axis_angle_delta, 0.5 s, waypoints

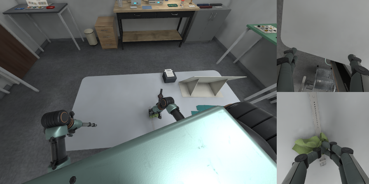R 339 -231 31, 10 33 -94, 26 90 35, 0, tips 0 -1 145, 12 6 145, -12 7 148. L 352 275 184, 0 0 -100, 0 -100 0, 126, tips 0 75 145, 12 -74 147, -12 -74 147. Base. Head -20 57. Camera 116 -24 824, 51 -18 -84, -34 -94 0

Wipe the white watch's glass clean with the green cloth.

right position: -0.9 0.3 -0.2; rotation: -0.53 0.85 -0.08 0.2; thumb: 0.0 3.1 -2.3; index: 0.0 -2.2 -1.2; middle: 0.0 -3.0 -1.8
left position: 0.1 0.0 0.0
base: 0.0 0.0 0.0
